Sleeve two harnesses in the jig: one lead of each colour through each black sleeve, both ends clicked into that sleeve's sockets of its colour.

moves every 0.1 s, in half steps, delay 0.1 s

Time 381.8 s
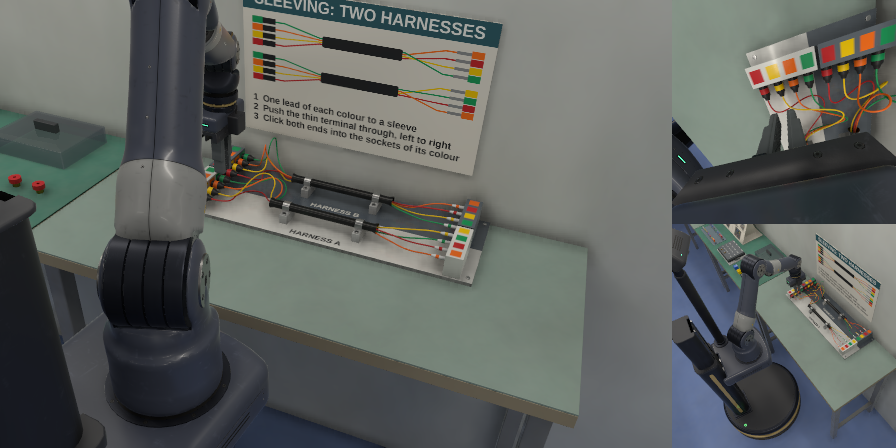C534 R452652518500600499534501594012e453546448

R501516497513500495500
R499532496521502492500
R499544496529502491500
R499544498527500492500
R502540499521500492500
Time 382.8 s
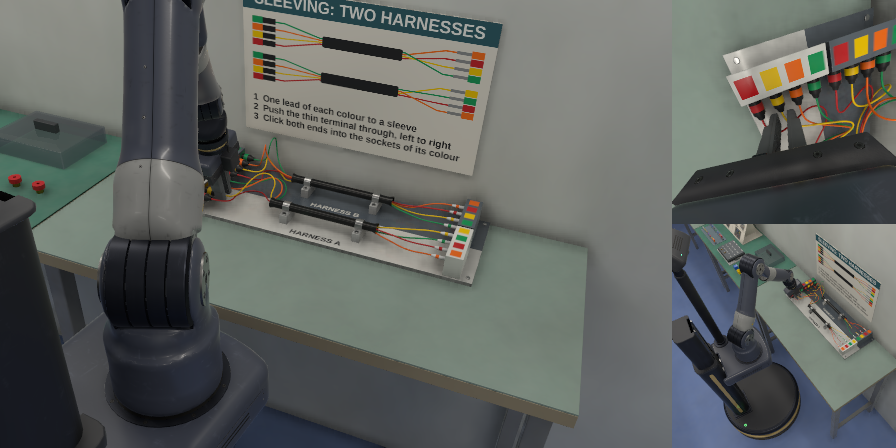C534 R452667519509597523534475591012e450547449

R502500499
R501500497500500500496
hold
hold
hold
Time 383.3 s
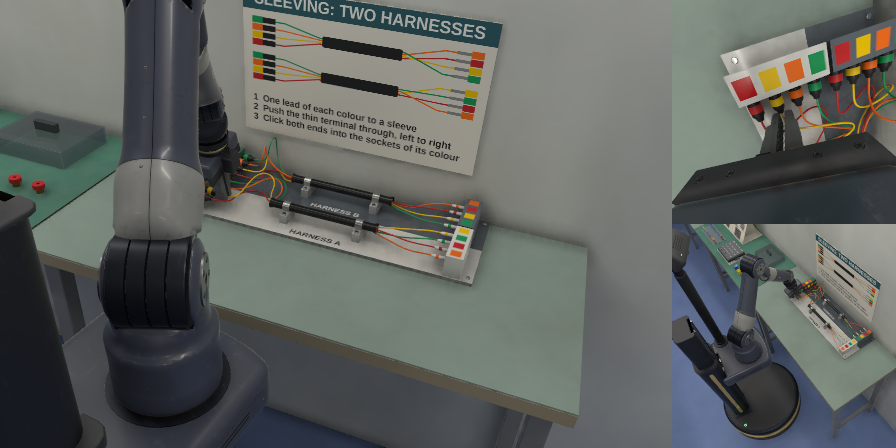C534 R452668519510597523534475591006e450547450

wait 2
R499498498
R496498500
R494496500
R496494500
R494494500
R490496502
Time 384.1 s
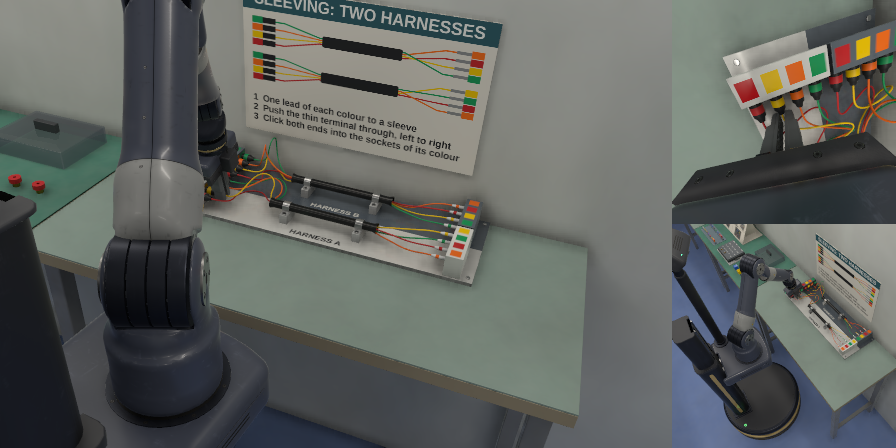C534 R452668519510597523534475591006e450547449

R486496503
R485498506
R483498506
hold
R498498501501500502500
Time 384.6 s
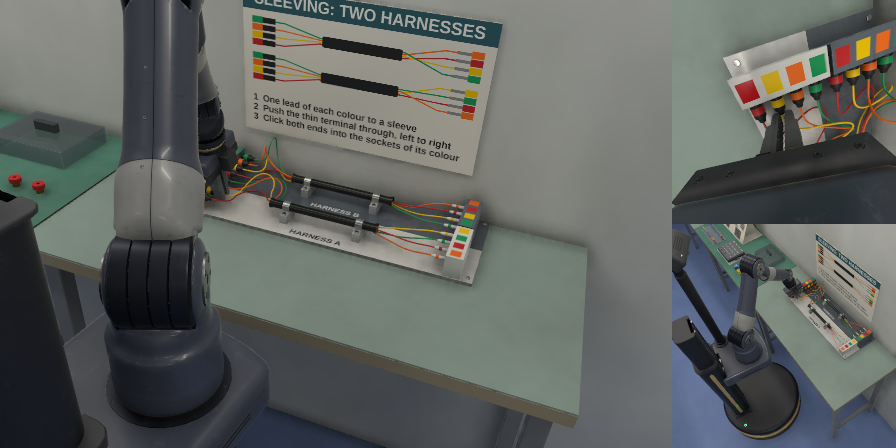C534 R452667519511597522534475591006e449547450

hold
hold
hold
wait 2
R496498500503498503500
R496498500503498503494
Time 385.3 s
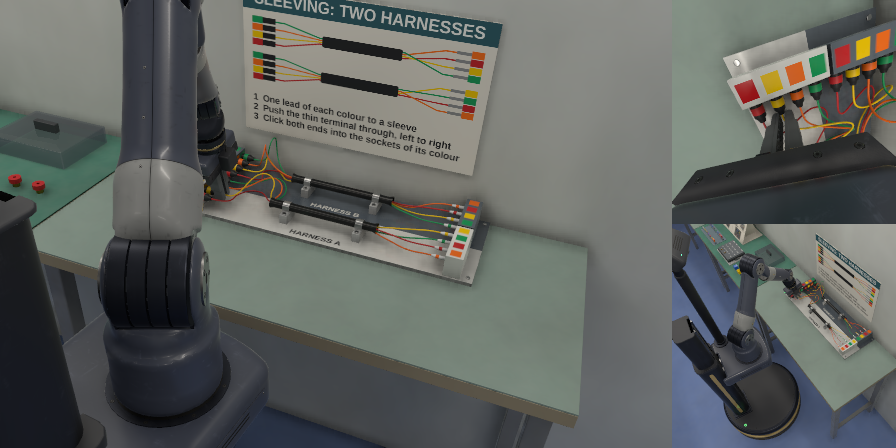C534 R452667519511597522534475591006e449547449

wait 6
R498498501
hold
R499498498
hold
hold
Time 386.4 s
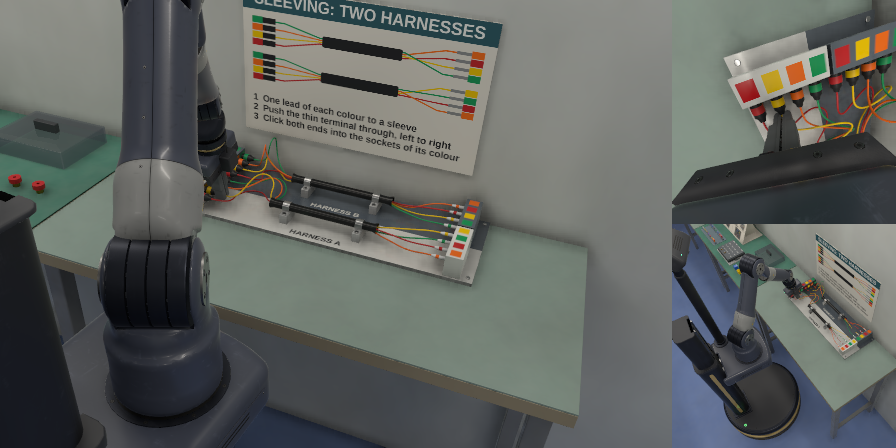C534 R452667519510597523534475591001e450547449

hold
R502498499
hold
R503498497
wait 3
R503498497
hold
hold
R503498497500500500511
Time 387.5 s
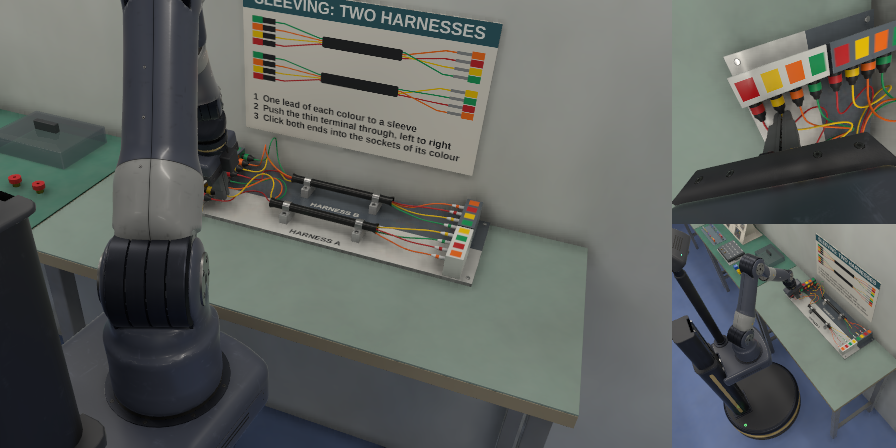C534 R452667519509597524533475591001e450547449

hold
hold
hold
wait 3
R499492498
R498482494
